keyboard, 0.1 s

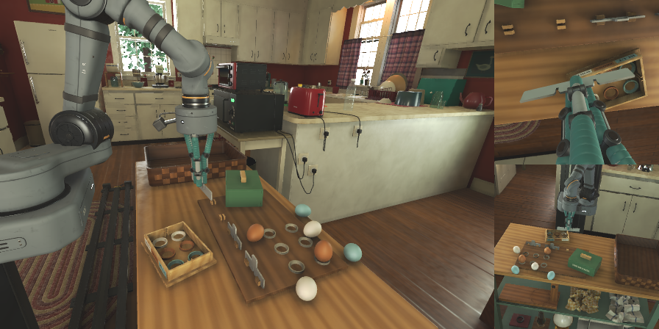R -118 276 605, 1 100 2, 87 0 -49, 8. Base. Camera 434, 1 35 94, 100 -4 0

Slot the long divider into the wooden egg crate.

> a8 f5 s21 q1 x8
